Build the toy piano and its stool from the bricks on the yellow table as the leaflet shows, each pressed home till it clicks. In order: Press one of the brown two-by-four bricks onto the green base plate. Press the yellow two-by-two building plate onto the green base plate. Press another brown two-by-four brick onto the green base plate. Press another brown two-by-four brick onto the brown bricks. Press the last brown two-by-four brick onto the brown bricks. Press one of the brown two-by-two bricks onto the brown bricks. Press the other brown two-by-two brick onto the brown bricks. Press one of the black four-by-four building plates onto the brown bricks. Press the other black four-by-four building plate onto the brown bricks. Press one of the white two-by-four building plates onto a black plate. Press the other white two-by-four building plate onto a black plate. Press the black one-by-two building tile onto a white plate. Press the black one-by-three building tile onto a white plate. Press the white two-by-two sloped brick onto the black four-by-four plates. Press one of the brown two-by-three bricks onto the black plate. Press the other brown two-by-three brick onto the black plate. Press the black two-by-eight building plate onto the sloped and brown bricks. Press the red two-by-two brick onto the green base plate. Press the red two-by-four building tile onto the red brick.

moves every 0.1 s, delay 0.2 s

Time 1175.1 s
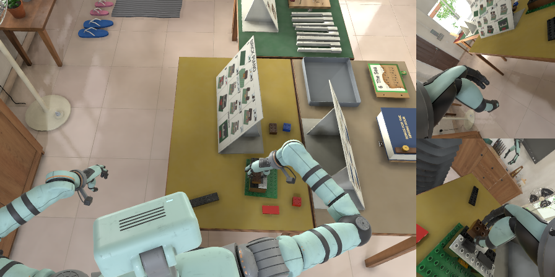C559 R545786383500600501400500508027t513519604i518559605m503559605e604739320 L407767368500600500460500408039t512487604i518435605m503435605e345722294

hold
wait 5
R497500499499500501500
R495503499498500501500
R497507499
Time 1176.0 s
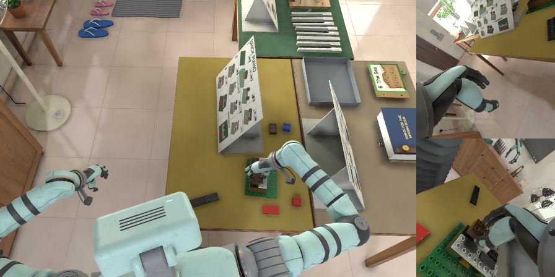C559 R545787383500600500400500508027t513519604i518559605m503559605e603740320 L407767368500600500460500408039t512487604i518435605m503435605e345722294

R500509500t499509498i500493498m501497500
R501508500
R501506500
R501504499
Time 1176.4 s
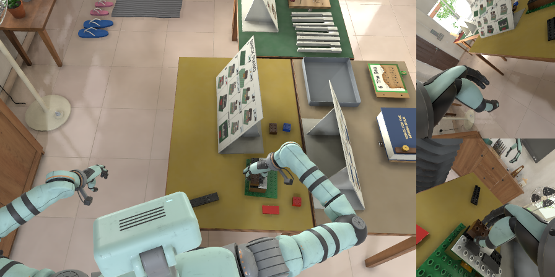C559 R544790383499600498400499508027t513519604i518559605m503559605e602743320 L407767368500600500460500408039t512487604i518435605m503435605e345722294

R501502499
R500501499t502510499i499494499m500496499
R500501499
R500502499
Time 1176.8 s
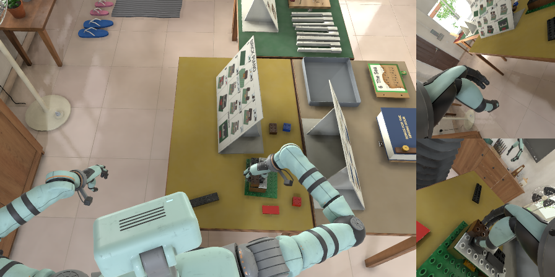C559 R544793383499600498400499508027t511519604i518558605m504560606e602744320 L407767368500600500460500408039t512487604i518435605m503435605e345722294

R500503499
hold
hold
hold
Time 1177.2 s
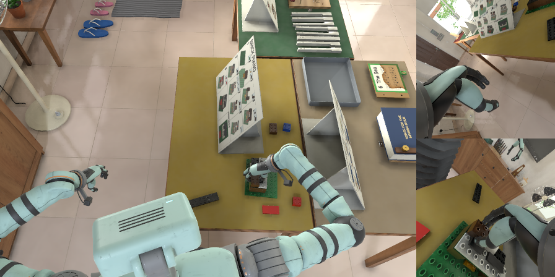C559 R544793383499600499400499508027t511519604i517558605m504559606e602744320 L407767368500600500460500408039t512487604i518435605m503435605e345722294

R501501499500501500500
R501499499500502500500t503510498
R501499499500503501500
R502499499500504501500
R502499498500503500500
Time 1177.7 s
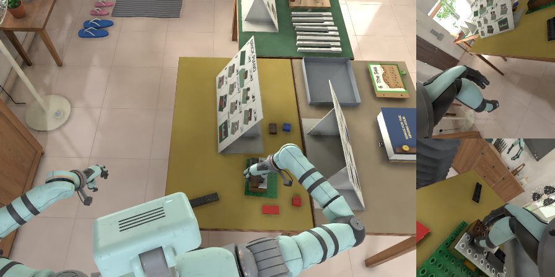C559 R544793383500600499400500510027t512519605i517559605m504559606e602744320 L407768368500600500460500408039t512487604i518435605m503435605e345722295

hold
hold
hold
R499500499
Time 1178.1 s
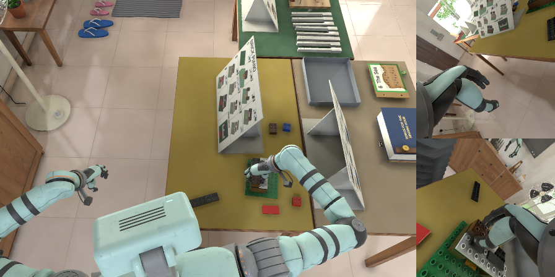C559 R545793383499600498401499514027t512519604i517559605m504559606e602744319 L407767368500600500460500408039t512487604i518435605m503435605e345722294

R499501499
R499502499
hold
hold
R500500499t502508499i500496499m500498499
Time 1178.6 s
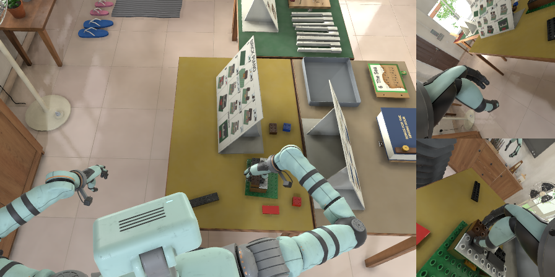C559 R545793383499600499401500514028t512518604i517558605m504559606e602744319 L407767368500600500460500408039t512487604i518435605m503435605e345722294

R500498499t501503500i500499500m500499500
Rt500499500i500501500m500501500
R500497499t500498500i500501500m500501500
R500493499t499498500i500502500m500502500
R499490499501499500500t500498500i500502500m500503500
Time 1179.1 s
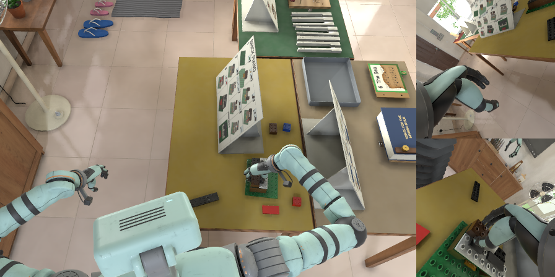C559 R545793383499600498401500514029t513518605i517559605m504559606e602744319 L407767368500600500460500408039t512487604i518435605m503435605e345722294

R499490499502498499500t500497500i500503500m500503500
R500491500501498499500t500505500i500497500m500496500
R501493500t500506500i500495500m500494500
R500496499
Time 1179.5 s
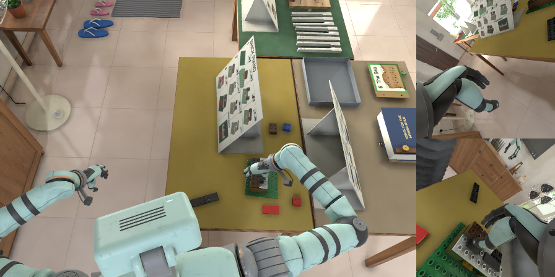C559 R544791383500600499401500513033t512516605i517561605m504562606e603742319 L407767368500600500460500408039t512487604i518435605m503435605e345722294

Rt500506500i500495500m500494500
Rt500505500i500495500m500494500
Rt500505500i500495500m500494500
R500499499t500505500i500495500m500494499
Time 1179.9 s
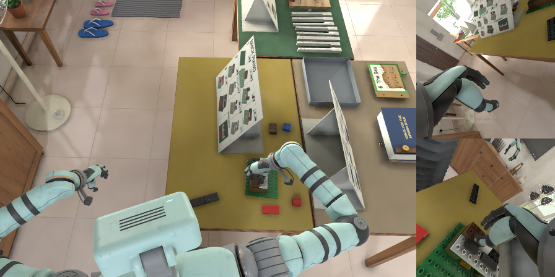C559 R545789383500600500401500511024t513521605i517557605m504557606e603741320 L407767368500600500460500408039t512487604i518435605m503435605e345722294

Rt500505500i500495500m500494500
R500500499t500505500i500495500m500494500
R500500499t500505500i500495500m500495500
R500500499t500506500i500495500m500495500
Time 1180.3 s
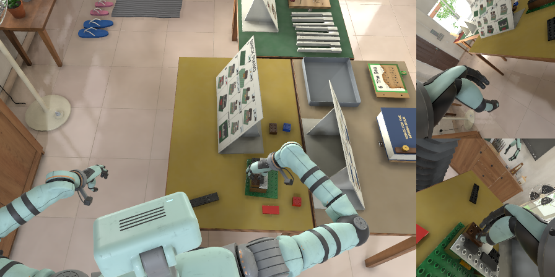C559 R545789383500600500401500511010t513527605i517551605m504549605e603741320 L407767368500600500460500408039t512487604i518435605m503435605e345722294

R500501499t500506500i500495500
R500502499t500504500m500499500
R500505499t501515494i499490496m500494497
R500509499t503526488i499483492m500491495
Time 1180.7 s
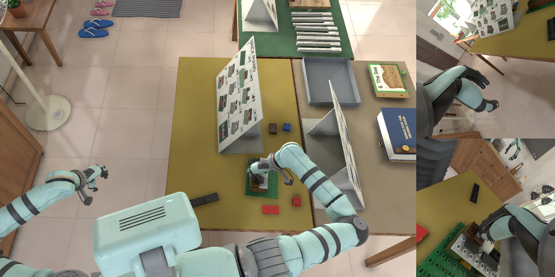C559 R545789383500600500401500511000t513533605i517545606m504543606e603741320 L407767368500600500460500408039t512487604i518435605m503435605e345722294

R499511499t504534480i498478488m501489493
R499512500t505533479i498477487m501491494
R499512500t505527483i499481489m502494496
R499512500t506528481i498481488m501493495
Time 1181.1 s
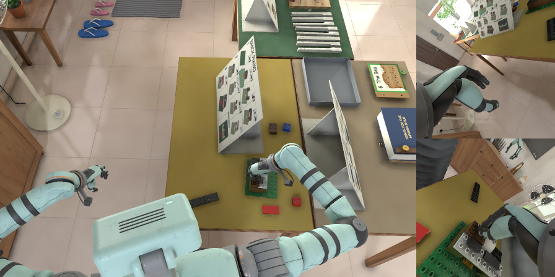C559 R545791383500600500401500511000t511538604i517542605m503538603e603742320 L407767368500600500460500408039t512487604i518435605m503435605e345722295

Ri498482489m501492495
Rt506526483
Rt505524485i498483490m500491496
Rt505526484i498482489m500490495
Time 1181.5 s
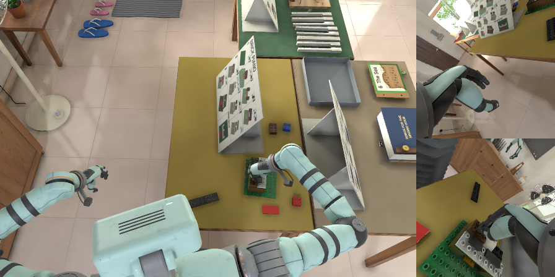C559 R545791383500600500401500511000t512542602i518539604m504539603e602743320 L407767368500600500460500408039t512487604i518435605m503435605e345722295

R500510499i498481489m500491495
R500507499t505527483
R500503499
R499499499
R499496499i498482489
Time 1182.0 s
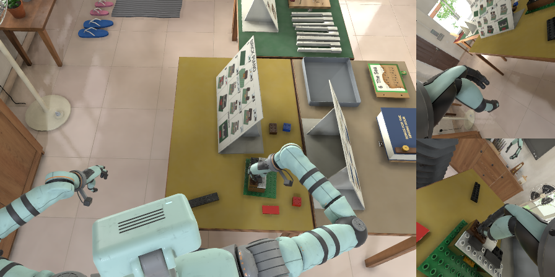C559 R545791383500600500401500511000t512542602i518539604m504539603e602743320 L407767368500600500460500408039t512487604i518435605m503435605e345722295

R500493499t504518490i499489493m500496497
R500490498t502500499i500503500m500506500
R500491498t501487502i501513502m500509501
R501494500500501500500t502491503i500506501m500506502
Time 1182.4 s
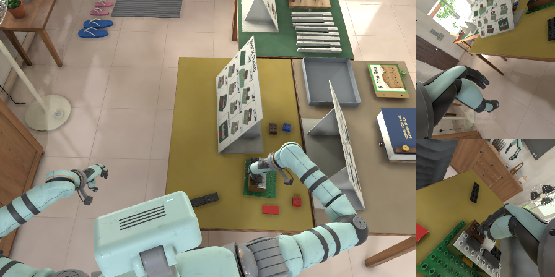C559 R545789383500600500401500511000t511542602i517540604m504540603e603741320 L407767368500600500460500408039t512487604i518435605m503435605e345722294

R506493509500507500500t501486503i500507500m500509502
R512490520498515501500t500486501i500509500m500512501
R519490533497524501500t500483500i500515500m500514500
R524492543497531501500t500481500i500518500m500515500
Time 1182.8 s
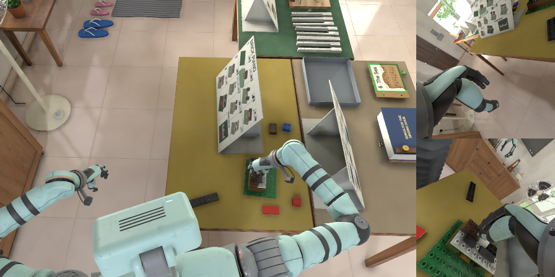C559 R547786386500600499402500519006t513531604i518549605m504549605e603740320 L407767368500600500460500408039t512487604i518435605m503435605e345722294

R526496550497534502500t500481500i500519500m500517500
R526502554497535503500t500485500i500515500m500516500
R525507555497536503500t500490500
R525509556498536503500
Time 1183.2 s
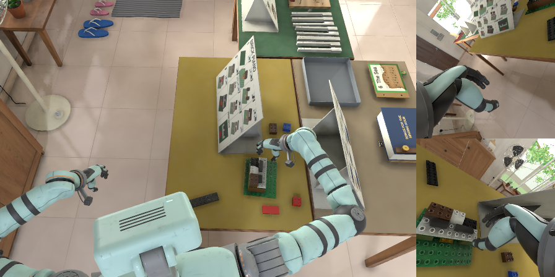C559 R557784407495600493421500562047t513510605i518570605m504568605e601738326 L407767368500600500460500408039t512487604i518435605m503435605e345722294

R523511556499536503500i500501500
R519514553499536503500
R515515547500533502500
R511514540501529502500
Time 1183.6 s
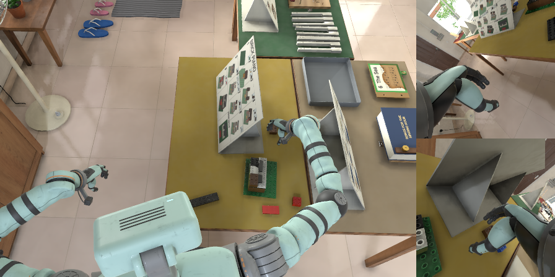C559 R567789432485599493465501594061t513502604i518576605m504576605e592742339 L407767368500600500460500408039t512487604i518435605m503435605e345722294

R507512529502522501500
R504510518502515500500
R502506508501508500500
R500504502
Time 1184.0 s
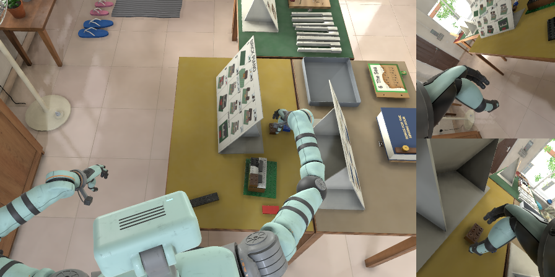C559 R572796448479598500503501600062t513502604i518576605m504576605e580744351 L407767368500600500460500408039t512487604i518435605m503435605e345722294

R499502499501501499500
hold
hold
R500498499
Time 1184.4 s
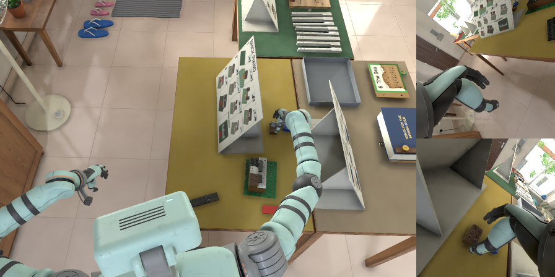C559 R572798450479598501508500600062t513502604i518576605m504576605e577745353 L407767368500600500460500408039t512487604i518435605m503435605e345722294

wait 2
R498503501500498500500
R496508503500496501500
R496512502500497500500
R498512500t500503500i500498500m500497500
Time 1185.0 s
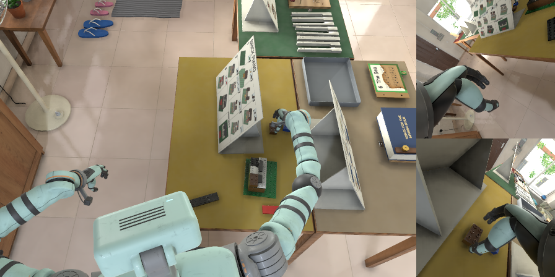C559 R572798450480598502507500600062t513502604i518576605m504576605e576745354 L407767368500600500460500408039t512487604i518435605m503435605e345722294

R500511498t500505500i500495500m500495500
R499508498t500505500m500495500
R499505498t500501500i499500500m500499500
R500502499t500505500i500498500m500499500
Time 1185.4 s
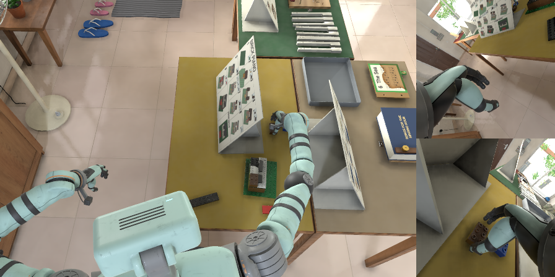C559 R571805451479598501504500600057t513504604i518574605m504574605e571747356 L407767368500600500460500408039t512487604i518435605m503435605e345722294

R500500499t500502500i500498500m500498500
Rt500503500i500498500m500499500
Rt500507500i500495500m500497500
Rt500504500m500496500
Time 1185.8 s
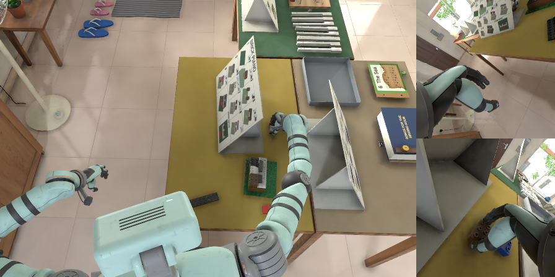C559 R571807451479598501504500600050t513508605i518571605m504571605e569747357 L407767368500600500460500408039t512487604i518435605m503435605e345722294

Rt500504500i500495500m500495500
Rt500500499i500499500m499500500
Rt500505500i500498500
Rt500510499i500496500m500499500
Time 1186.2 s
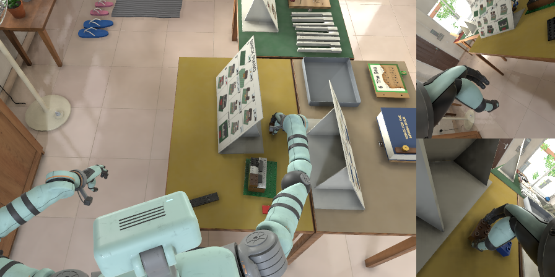C559 R571807451479598501504500600045t513511605i518568606m504568605e569747357 L407767368500600500460500408039t512487604i518435605m503435605e345722294

Rt501512499i500494499m500497499
Ri500493499
Rt501511499i500492499m500495499
hold
